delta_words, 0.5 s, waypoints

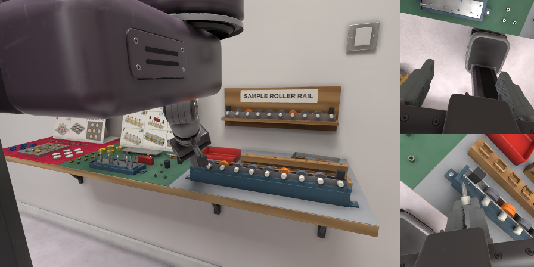R -21 236 629, 10 78 62, 84 -41 37, 12. L -306 16 716, 0 100 0, 91 0 -41, 94. Base. Camera 326, -1 24 97, 100 4 0

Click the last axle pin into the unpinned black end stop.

R left 20 down 28 away 6 tipaway 6 cw 43 tipleft 23 close 12 L near 1 tipaway 0 B500500500
